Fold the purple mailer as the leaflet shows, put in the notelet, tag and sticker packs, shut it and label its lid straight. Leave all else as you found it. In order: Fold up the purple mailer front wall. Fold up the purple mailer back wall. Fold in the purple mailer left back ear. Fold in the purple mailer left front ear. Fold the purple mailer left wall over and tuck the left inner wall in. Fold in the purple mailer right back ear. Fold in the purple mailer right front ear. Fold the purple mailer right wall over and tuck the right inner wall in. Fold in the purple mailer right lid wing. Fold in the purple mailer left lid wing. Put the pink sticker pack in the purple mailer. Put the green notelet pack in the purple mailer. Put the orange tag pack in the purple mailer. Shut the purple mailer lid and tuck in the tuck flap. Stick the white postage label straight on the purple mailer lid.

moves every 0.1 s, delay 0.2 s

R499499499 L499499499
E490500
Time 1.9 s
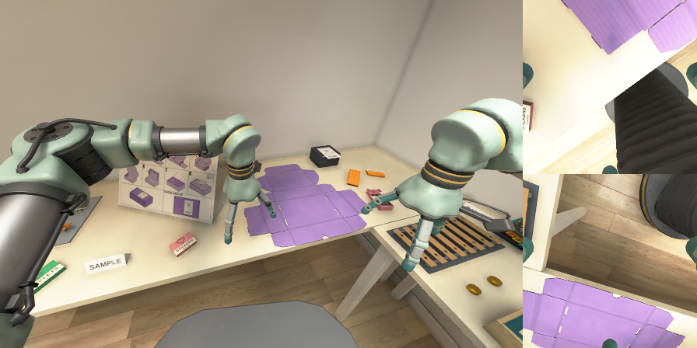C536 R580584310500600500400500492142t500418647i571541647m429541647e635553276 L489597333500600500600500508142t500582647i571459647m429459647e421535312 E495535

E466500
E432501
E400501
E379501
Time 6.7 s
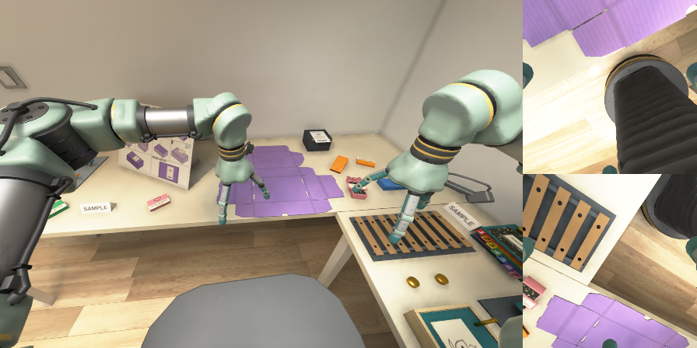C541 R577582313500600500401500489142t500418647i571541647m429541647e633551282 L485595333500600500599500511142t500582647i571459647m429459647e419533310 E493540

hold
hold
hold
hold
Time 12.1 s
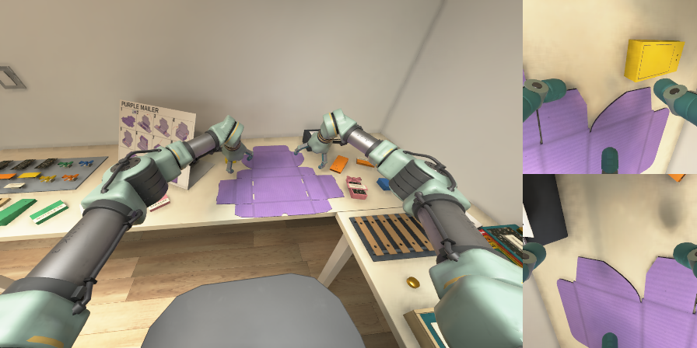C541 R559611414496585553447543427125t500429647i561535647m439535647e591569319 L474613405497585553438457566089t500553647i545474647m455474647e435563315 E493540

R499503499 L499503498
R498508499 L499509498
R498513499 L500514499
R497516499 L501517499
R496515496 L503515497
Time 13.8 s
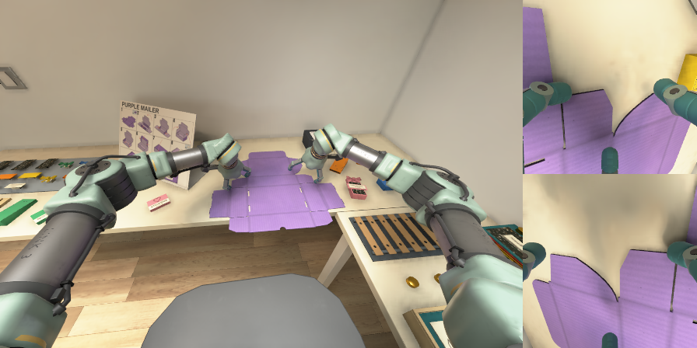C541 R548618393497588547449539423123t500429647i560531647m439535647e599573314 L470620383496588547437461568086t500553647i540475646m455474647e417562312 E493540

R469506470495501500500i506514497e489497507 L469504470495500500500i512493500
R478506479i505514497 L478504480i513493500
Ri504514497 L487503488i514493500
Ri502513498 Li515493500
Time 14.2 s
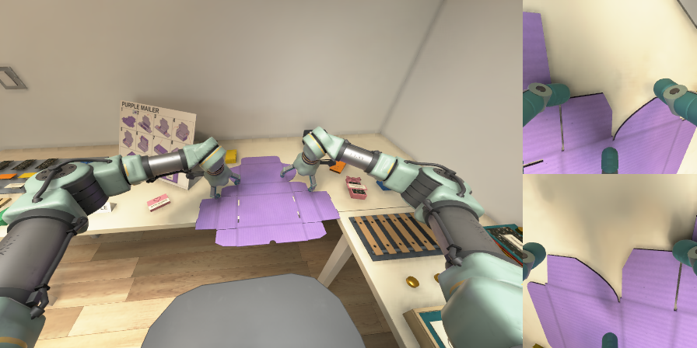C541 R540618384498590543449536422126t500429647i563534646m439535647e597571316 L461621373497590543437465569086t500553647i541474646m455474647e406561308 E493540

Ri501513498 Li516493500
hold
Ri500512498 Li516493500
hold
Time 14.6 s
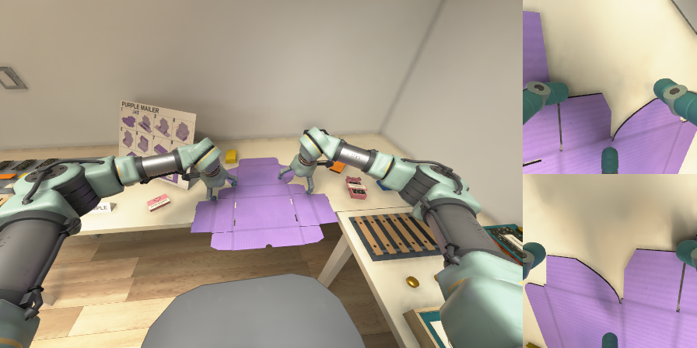C541 R538618383498591542450535421127t500429647i564536646m439535647e596570317 L460620372496591542437465570087t500553647i543474646m455474647e405561307 E493540

Ri500511499 Li516493499
hold
Ri499510500
Ri499509500 Li515493499
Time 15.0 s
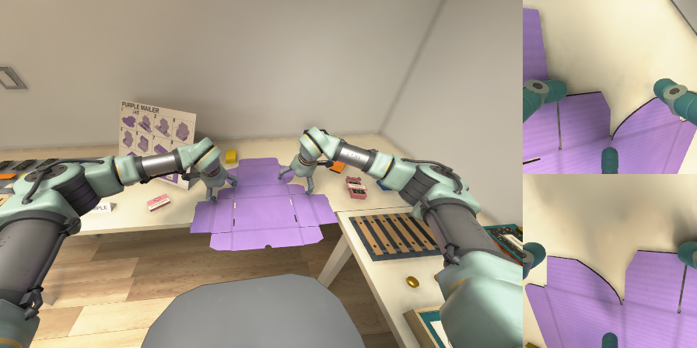C541 R538618383498591541450535421128t500429647i563538646m439535647e596570317 L460620372496591542437465570089t500553647i545474646m455474647e405561307 E493540

Ri498508500 L498503498
Ri498507499 L498495499
R499504498i498506499 L499485499
R498496499i498505500 L508480491500498499500i511493500
R497487499501501502500i497505500 L519479481499495497500i504496500
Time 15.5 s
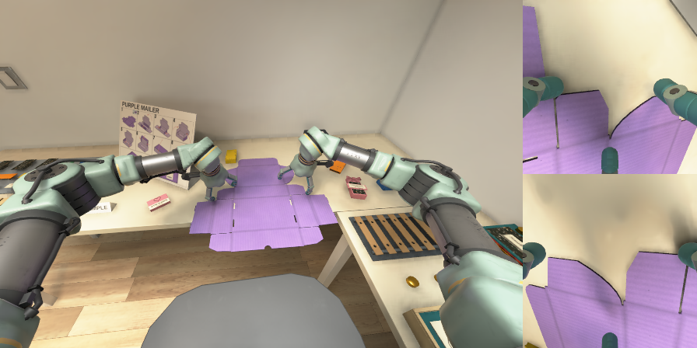C541 R538618382498591541449534421128t500429647i563539646m439535647e596570317 L460619372496591542437465570095t500553647i554471646m455474647e405560307 E493540

R489482496498502502500i497504500 L533484467498493496500i491504501
R480482491493504502500i498499500 L543491456497490496500i487506501
R467489483487506501500i500494501 L550496449497489496500i488506500
R456498478482508500500i501493501 L553498446497488495500
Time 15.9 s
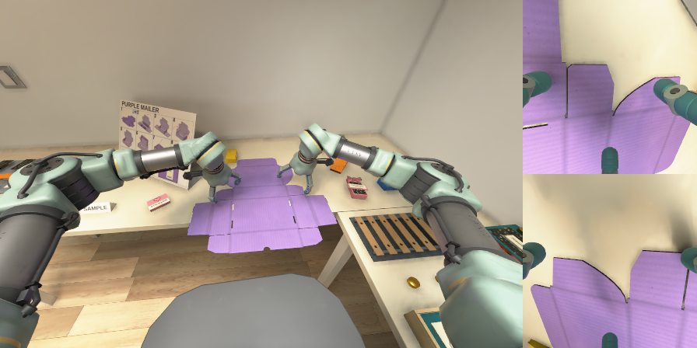C541 R536615381498592539448532421128t500429647i560543646m439535647e595567318 L468614364497592540432469566094t500553647i552471647m455474647e407557308 E493540

R449504474480508500500 L554499445496488495500
R447508473478509500500 L554499445496488495500
R448511473479509500500i500499500 L554499445496488495500e543500513
R452514475480508500500 L554499445496488495500
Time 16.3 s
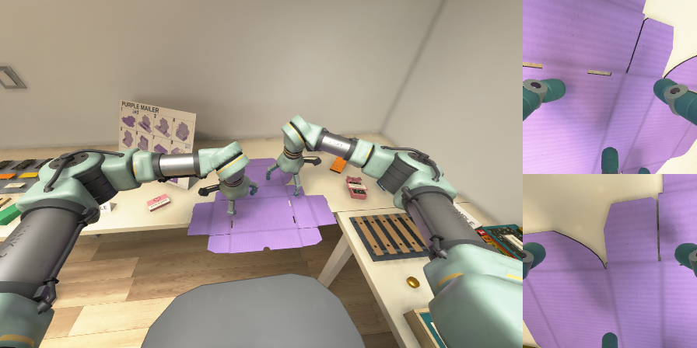C541 R522616374499598520441516421126t500429647i562536647m439535647e581565324 L485614347496593536422475558089t500553647i546474646m455474647e418557312 E493540

R464519480485506500500e463504506 L554499445496488495500e550497510
R477524486e472516503 L553501445496488495500e551501509
R489524493495502500500 L546511452497490495500e546503506
R496521496 L536521461498492496500e538510503
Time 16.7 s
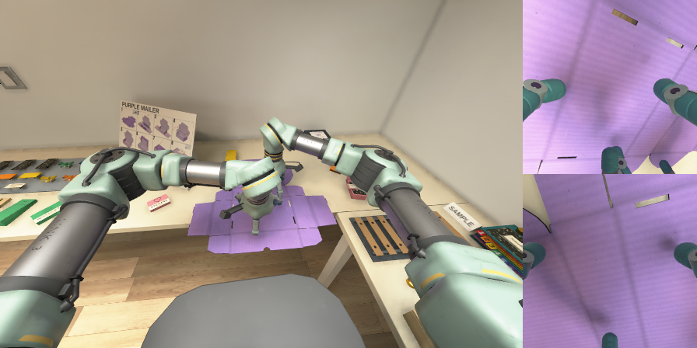C541 R510622367500600502435502424126t500429647i561536647m439535647e568566327 L501614331497595532414481548089t500553647i546474646m455474647e434556316 E493540

R499515498 L523530475
L512531486500497498500
L504524494
hold
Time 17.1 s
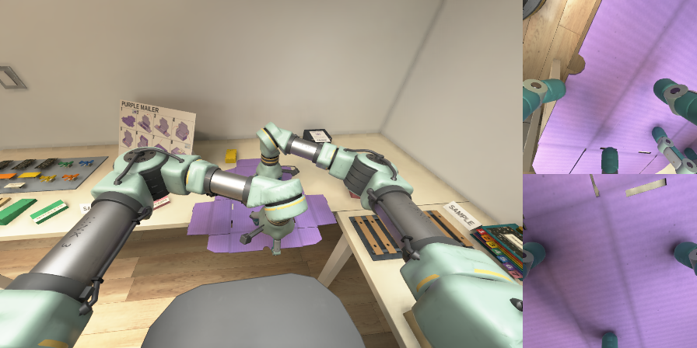C541 R508625368499600500434499424126t500428646i562535646m439535647e566569327 L510622321498595530411484542089t500553647i546474646m455474647e443560317 E493540

hold
Rt500501501i498501501
Rt500502501m499501500
hold
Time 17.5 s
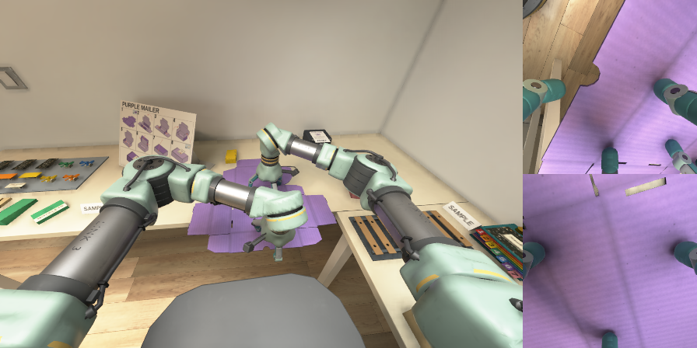C541 R508625368500600500434500425126t500428647i562535646m439535647e566569327 L511626321498595530410485542089t500553647i546474646m455474647e444562317 E493540

hold
hold
Rt500502500 L500500501
Ri497501501m498501500 L500500502
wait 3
L499499507
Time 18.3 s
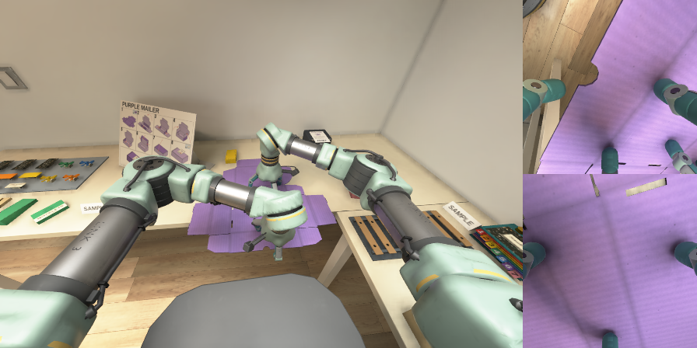C541 R508625368499600500434499425126t500429646i562536646m439536646e566569327 L511626321498595530410485542089t500553647i546474646m455474647e444563317 E493540

Rt500502501 L498498514
Ri496501501 L497493518
L497486517
L498479514501500500500
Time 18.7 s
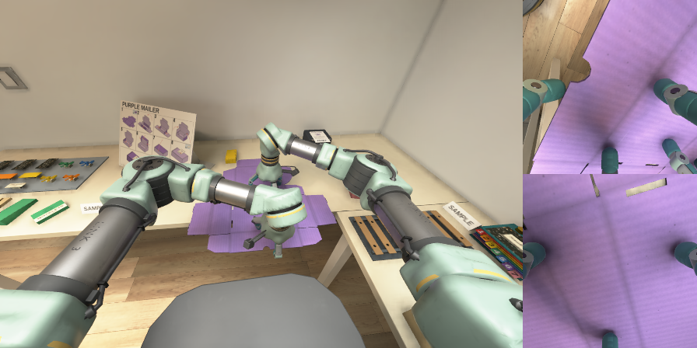C541 R508625368500600500434500425126t500429646i562536646m439536647e566569327 L511625325498595530410485542090t500553647i546473646m455474647e443562317 E493540

L499475512502500500500
Rt500503501 L498473513503500501500i491506501
Rm498501500 L498473514504500500500i488508501
Ri496500501 L498473517504499500500i485510501
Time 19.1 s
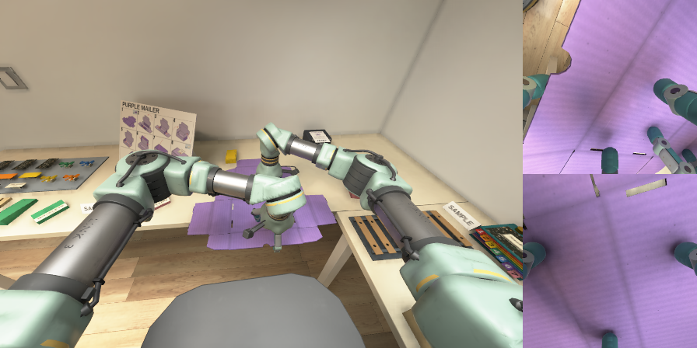C541 R508625368500600500435500424126t500429647i562536646m439535647e565569328 L510619328498595531411484542097t500553647i555468645m455474647e442558317 E493540

L498475520504499500500i483511501
L497479523504500500500i481511501
L497482525504500500500i483510500
L497486527504500500500i484509500
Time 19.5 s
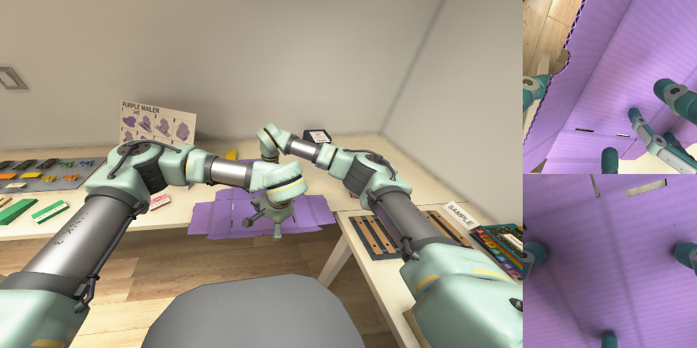C541 R508625368500600500435500424126t500429647i562536646m439535647e565569328 L510612333497594535410482541092t500553647i550472646m455474647e442552317 E493540

L497491529504500500500i485509499
L497496530
Rt500503500 L497500530
Ri495500502 L497504528
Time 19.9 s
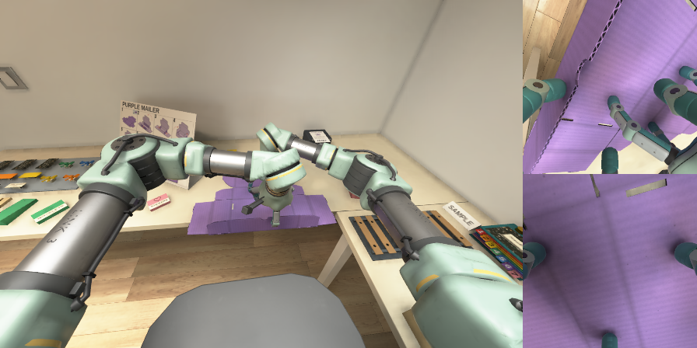C541 R508625368500600500435500424126t500429647i562536646m439535647e565569327 L510609341497593538410481540088t500553647i545475647m455474647e441550317 E493540

L497507525i489505499
L497507518i491504499
L498504510i494503499
L499498499i495502500
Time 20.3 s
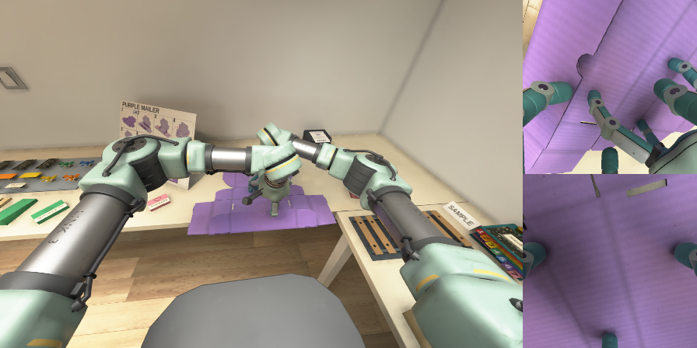C541 R508625368500600500435499424126t500429646i562536647m439535647e565569327 L509611348497593538411481540085t500553647i541477646m455474647e441552317 E493540

L500495489
Rt500504501i495499501 L501493479i495502500
L501493472i497501500
L501497470500500500500i500499500
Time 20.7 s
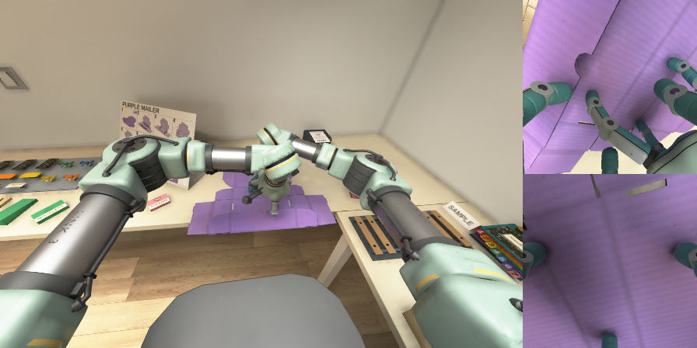C541 R508625368500600499435499424126t500429646i562536647m439535647e565569327 L509610346498592538410481540084t500553647i539478646m455474647e441551317 E493540

L501501473499500500500i503498501
L500502481i504497501
L500502489i505497501
Rt500504502 L500500495499500500500i504498500
